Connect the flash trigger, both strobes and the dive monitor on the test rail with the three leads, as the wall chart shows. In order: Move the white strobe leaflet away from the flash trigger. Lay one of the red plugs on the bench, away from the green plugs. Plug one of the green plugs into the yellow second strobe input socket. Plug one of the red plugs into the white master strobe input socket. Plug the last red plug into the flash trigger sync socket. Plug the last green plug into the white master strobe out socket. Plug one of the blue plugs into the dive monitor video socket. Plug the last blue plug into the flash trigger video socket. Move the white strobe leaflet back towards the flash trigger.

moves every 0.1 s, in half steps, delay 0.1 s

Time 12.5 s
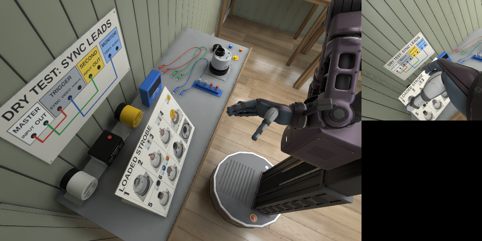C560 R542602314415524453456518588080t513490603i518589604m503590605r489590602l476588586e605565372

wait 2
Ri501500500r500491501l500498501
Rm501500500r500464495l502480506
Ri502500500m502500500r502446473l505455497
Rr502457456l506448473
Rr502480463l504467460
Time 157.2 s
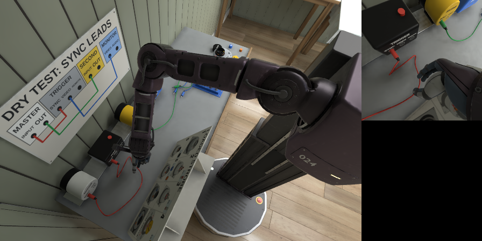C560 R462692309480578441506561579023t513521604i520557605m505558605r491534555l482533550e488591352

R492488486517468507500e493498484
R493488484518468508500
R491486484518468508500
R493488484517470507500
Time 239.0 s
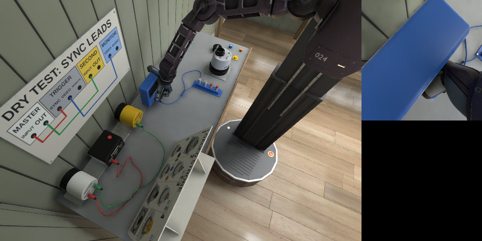C560 R479700400462570440525570567017t513526604i520556605m506555605r492535548l481535544e528601431

Rr500500502l500500503
Rt500499500r500500502
R504500497500502500500m500501500
R510500494499512490500r500500502l500500501
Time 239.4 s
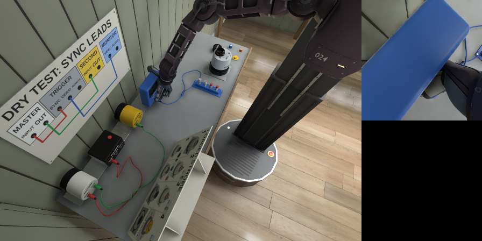C560 R479700400462570440525570567019t513523605i520556605m506555605r492534552l481534548e528601431

R516500491497520480500r500500503l501499502
R518498487497526476500
R520500488497526476500
R520500488496526475500
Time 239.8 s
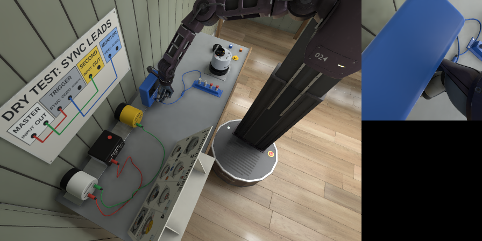C560 R481700399463574444542567561020t513523604i520556605m506556605r492534555l482533550e528602430

R517500489497524476500e497508480
R511498492499516486500
hold
hold
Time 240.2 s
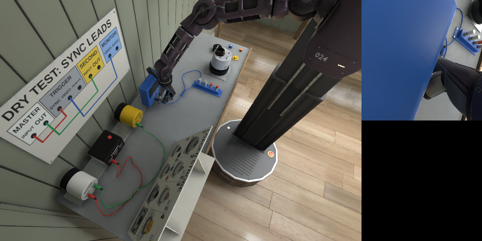C560 R484700397466579448561560552020t513523604i520556605m506556605r492534555l482533550e527603427

R502498501500500500500t500505500i500496500m500495500
hold
Ri500495500m500495500
Rt500504500i500495500m500495500
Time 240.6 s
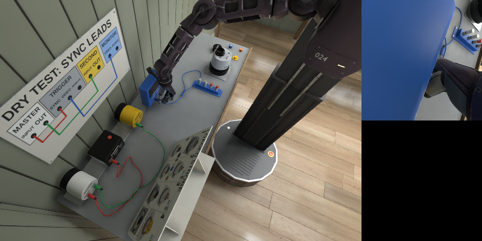C560 R484700397466579448561560551013t513527604i520552605m506552605r492534555l482533550e527604427

Rt500504500i500495500m500495500
Rt500504500i500495500m500495500
Rt500505500i500495500m500495500
Rt500505500i499500500m500495500
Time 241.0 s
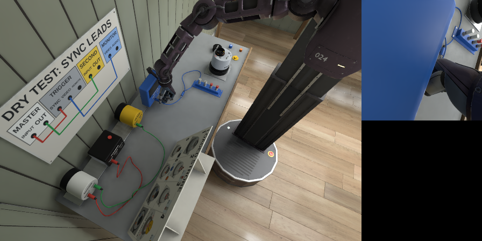C560 R484700397466579448561560551005t513530605i521548606m506546605r492534555l482533550e527604427

Rt500506499m500495500
Rt500508499i499500499m500495500
Rt500506499i500497499m499499499
R504500497t501513496i499492498m499495497r500500499l500500499
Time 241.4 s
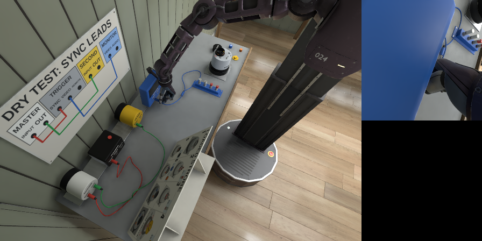C560 R484700397466579448561560551002t512530606i520549606m506542606r492534555l482533550e527603427

Rt502518493i498490497m499492495r500500497l500500498
Rt501514495i498492498m499493497l501500498
Rt501514495l501500498
Rt502516494i499492497m498493496r500500498l501500498
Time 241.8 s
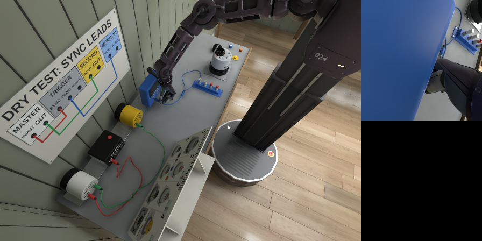C560 R485700397466579448561560551001t512531605i520547606m506543606r492534553l482533548e527603427

Rt502518494i499491497m499492496r500500498l500500498
Rt502519493r500500498l500500498
Rr500500498l500500498
Rt503522492i497490496m499490495r500500498
R499498497t503524490i497489495m499489494r500500498l500500498
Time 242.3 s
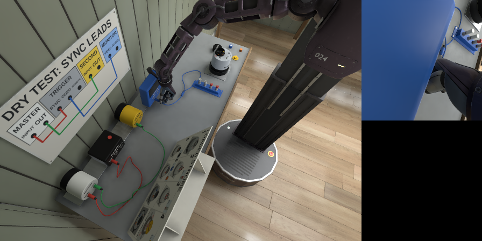C560 R485700397466579448562560551000t512531605i521546606m505543606r492533550l482533546e527603427

R496496498t504526489i496488495r500501498l500501498
R494496499t504526488m501489493
R491498504i496486494
R488500505i497484494r499501499l500501499
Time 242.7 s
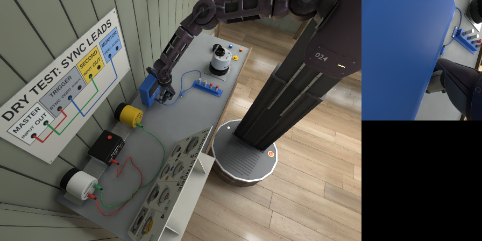C560 R484700397466579448562560551000t512533605i520548607m507541606r492534548l482534543e527604427

R485498506m497488494
R484498507t504525489
R481498510r500501500
R476498510
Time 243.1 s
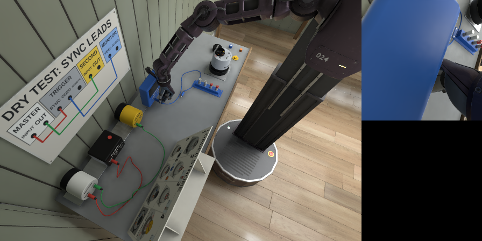C560 R483700397467579448562560551000t511533605i519548607m506541605r491535547l482535543e528605425

R473498512t504526488
R471496516
R468496517
R468498517i498483493
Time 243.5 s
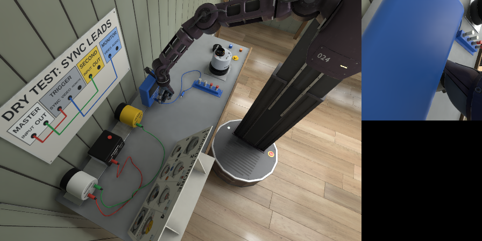C560 R483700397468579448562559551000t511533605i519549607m506541605r492536547l482535543e528606424

hold
hold
hold
R478500511
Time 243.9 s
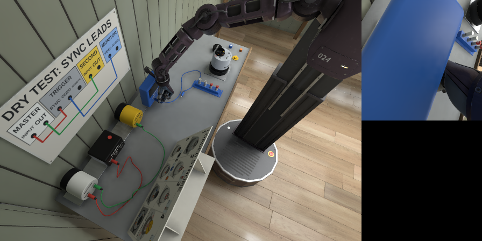C560 R483700397469579447562559551000t511533605i519549607m506541605r492536547l482535543e528607423

R487500507
R496500503
R503498499
R503498499
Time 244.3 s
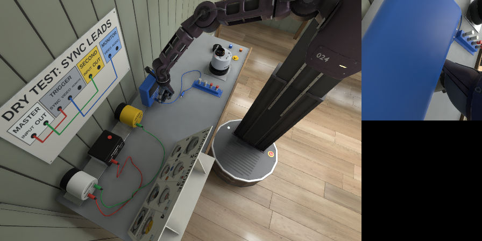C560 R483700397467579448562560551000t511533605i519548607m506541605r492536547l482535543e527605426

hold
R495496502
R489496503
R485496506
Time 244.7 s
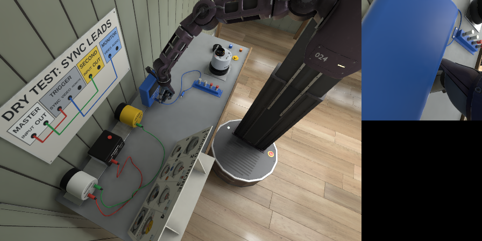C560 R483700397467579448562560551000t511533605i519547607m506541606r492536547l482535543e527604427

R483498506
R479498509
R475498512
R472498514
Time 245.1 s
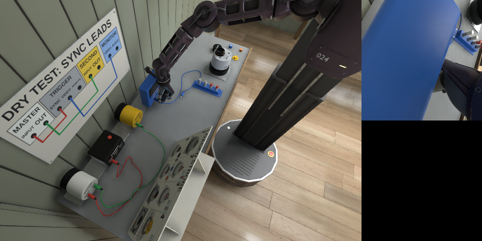C560 R483700397468579448562559551000t511533605i519548607m506541606r492536547l482535543e528606425

R469496515
R465496517
R463498518
R464500519
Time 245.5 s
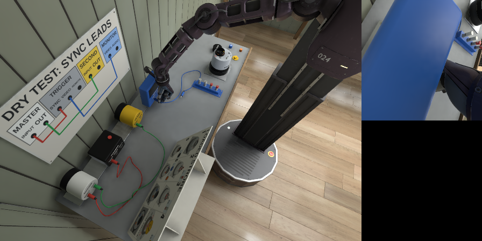C560 R482699397469579447562559551000t511533605i519549607m506541605r492536547l482535543e528606423

R464500519
hold
hold
R475502512
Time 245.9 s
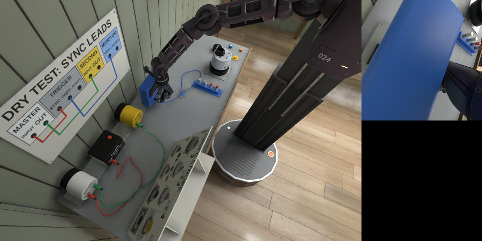C560 R482699398469579447562559551000t511533605i519550607m506541605r492536547l482535543e528607423

R484502507
R495502502
R501502498
R501500498
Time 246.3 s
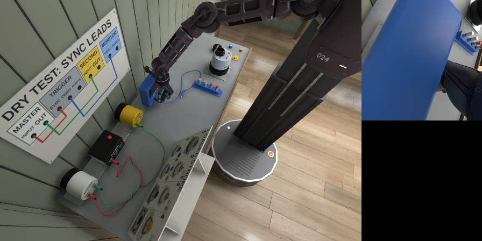C560 R482699398467579448562560551000t511533605i519548607m506541605r492536547l482535543e527605425

hold
R496498500
R489498503
R485498506
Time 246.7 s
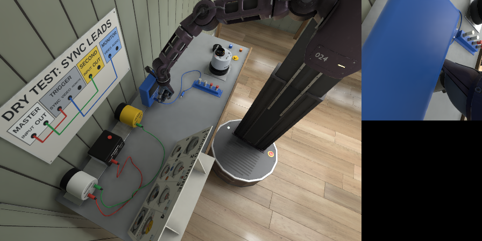C560 R483700398466579448562560551000t511533605i519547607m506541606r492536547l482535543e527604426

R483498506
R477500508
R474500511
R470498513
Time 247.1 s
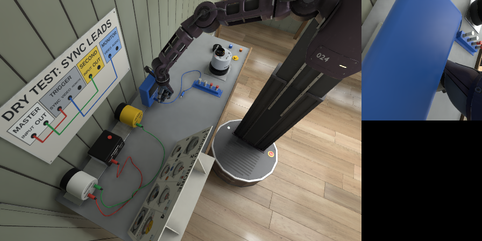C560 R482700398467579448562559551000t511533605i519548607m506541606r492536547l482535543e528606424

R467498514
R464498516
R460498519
hold
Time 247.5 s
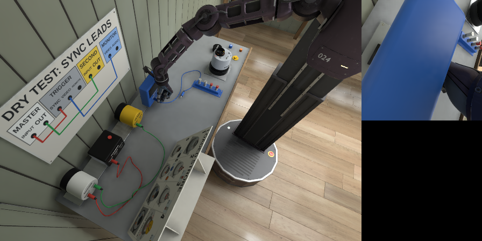C560 R481699398469579447562559552000t511533605i519549607m506541605r492536547l482535543e528607422

hold
hold
hold
R469502515
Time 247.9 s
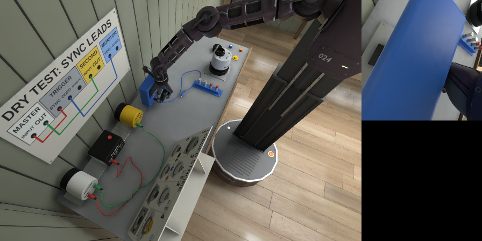C560 R481699398469579447562559551000t511533605i519550607m506541605r492536547l482535543e528608422

R478502511
R486502508
R494502503
R500502500
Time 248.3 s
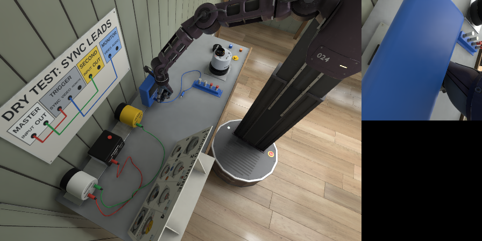C560 R482699398468579448562559551000t511533605i519549607m506541605r492536547l482535543e528606424

R506500497t504526489
R506500497t503517493i499490496m499495496r500500501l500500501
Rt502501498i501502499m499507499r500499505l500499503
Rt501490499i501512500m500516500l501498506
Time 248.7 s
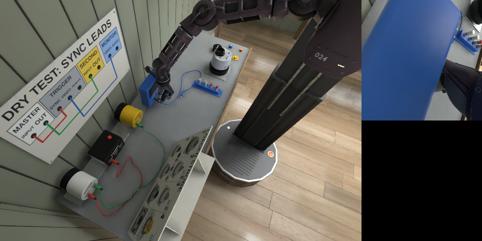C560 R482700398466579448562560551000t512533605i520547606m506541605r492536548l482535543e527604426

Rt500487499i501511499m500517500r500499506l500499504
Rt500487500i499508499m499514501r500499504
Rt500494500i499502499m499505500l500500501
Rt500499500m499500500l500500501
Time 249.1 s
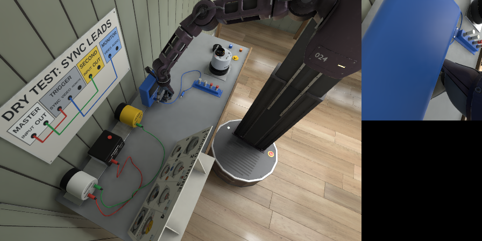C560 R483700397466579448561560551025t513521604i520558605m506559605r492534554l482533548e527604426

Ri500499500r500500501l501499502
Rl500500501
Rl500500501
Rl500500501
R504496500
R513484505
R526474510501496503500
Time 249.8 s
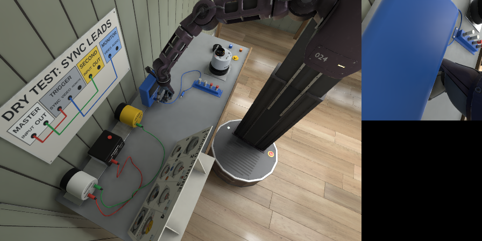C560 R483699397466579448561560551024t513521604i520558605m505558605r492534556l482533550e527604427

R541476504500488509500
R553484495499480513500
R561492485499474518500
R561494481498472520500
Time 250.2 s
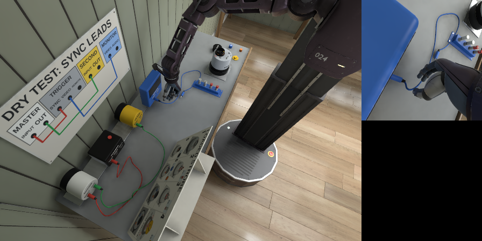C560 R494695397466575444548565559024t513521604i520558605m505558605r492534556l482533550e528595436

R554496482498474517500
R543496485498480512500
R529498489500486509500
R517498494500492504500
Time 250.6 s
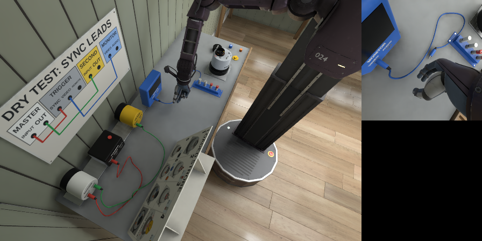C560 R502694394467571438533570563024t513521604i520558605m505558605r492534556l482533550e529592438

R509498496499496502500
hold
R503500499
hold
hold
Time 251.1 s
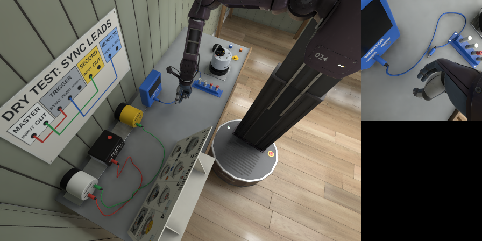C560 R504694394468571437530571564024t513521604i520558605m505558605r492534556l482533550e529592439

hold
R498496499505492503500
R496494498510484503500
R496492498514478503500
R494490499516474504500
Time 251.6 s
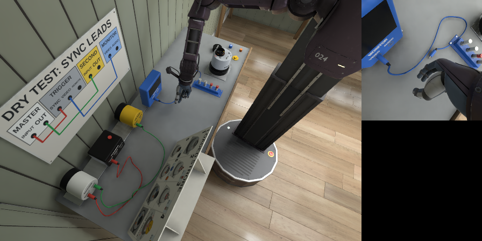C560 R503694394471572437525569568024t513521604i520558605m505558605r492534556l482533550e529592439

R494488499517470507500
R495490497517470507500
R495490497519470506500
R492490498519470506500
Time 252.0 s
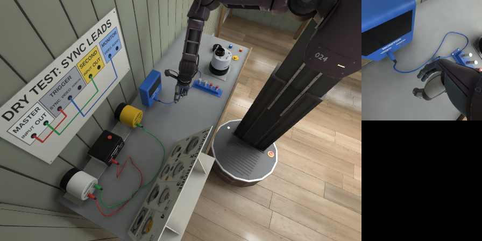C560 R502692394480579441507561579024t513521604i520558605m505558605r492534556l482533550e528592438

R492490498518470505500
R495490497518470505500
R495488497517470507500
R495488497517470507500
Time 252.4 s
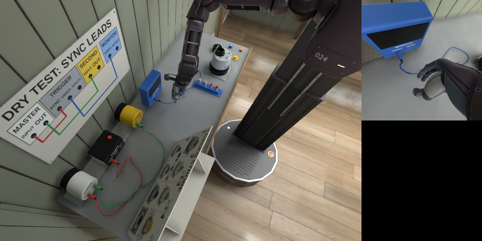C560 R500690394489586449486549586024t513521604i520558605m505558605r492534556l482533550e527592436

R495490497518470505500
R495490497518470505500
R493490496518470508500
R495490497517470507500
